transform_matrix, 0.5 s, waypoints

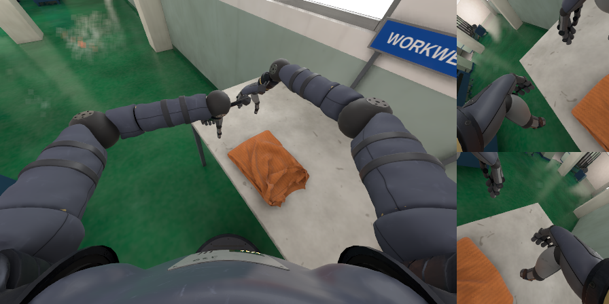R 708 -92 188, -2 -3 -100, 54 84 -3, 70, tips 15 4 125, 21 89 125, 4 89 126, -12 90 122, -26 88 109. L 577 55 188, -3 -1 -100, -92 -39 3, 71, tips 15 -4 125, 21 -89 125, 4 -89 125, -13 -90 121, -27 -88 109. Base. Head 0 55. Camera 123 -1 662, 57 0 -82, 0 -100 0
right matrix: -0.840 0.542 -0.020 0.708 0.542 0.840 -0.028 -0.092 0.001 -0.035 -0.999 0.188; gripper: 0.070; thumb: 0.015 0.004 0.125; index: 0.021 0.089 0.125; middle: 0.004 0.089 0.126; ring: -0.012 0.090 0.122; little: -0.026 0.088 0.109
left matrix: 0.389 -0.921 -0.031 0.577 -0.921 -0.389 -0.008 0.055 -0.005 0.032 -0.999 0.188; gripper: 0.071; thumb: 0.015 -0.004 0.125; index: 0.021 -0.089 0.125; middle: 0.004 -0.089 0.125; ring: -0.013 -0.090 0.121; little: -0.027 -0.088 0.109
base: 0.000 0.000 0.000
head: 0.001 0.961

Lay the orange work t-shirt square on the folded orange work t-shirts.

right matrix: -0.840 0.542 -0.020 0.708 0.542 0.840 -0.030 -0.090 0.000 -0.036 -0.999 0.188; index: 0.021 0.090 0.125; little: -0.027 0.091 0.108
left matrix: 0.389 -0.921 -0.030 0.577 -0.921 -0.389 -0.009 0.056 -0.003 0.031 -1.000 0.188; middle: 0.004 -0.090 0.125; little: -0.028 -0.091 0.108
base: 0.000 0.000 -0.131
head: -0.001 0.960
